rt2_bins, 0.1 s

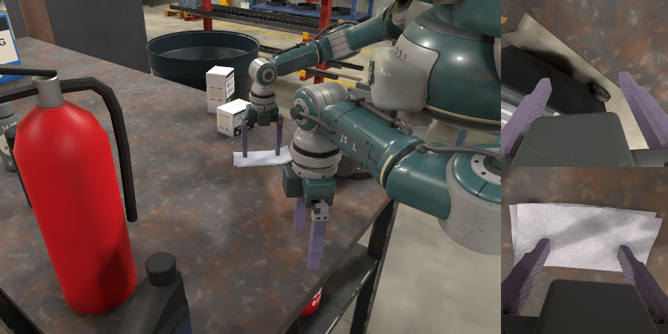R 312 -358 895, 0 0 -100, 100 0 0, 80. L 317 135 1011, 0 0 -100, 0 -100 0, 80. Camera 467 591 1440, -11 -84 -53, -99 13 1

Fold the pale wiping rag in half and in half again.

0 128 128 128 128 128 128 32 128 128 128 128 128 128 0
